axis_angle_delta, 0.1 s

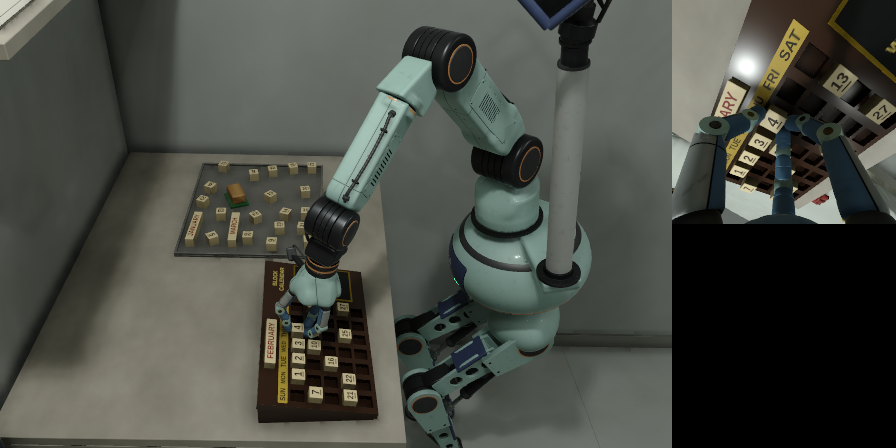R 419 322 62, 18 1 -98, -98 -2 -18, 18, tips 0 -32 149, 7 5 146, -9 4 147. Base. Camera 443 1186 960, -7 -80 -60, -100 7 2

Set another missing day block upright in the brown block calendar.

position: 0.0 0.0 0.0; gripper: 1.5; thumb: 0.0 0.1 -0.1; index: 0.1 -0.1 -0.1; middle: -0.1 -0.1 0.0
base: 0.0 0.0 0.0
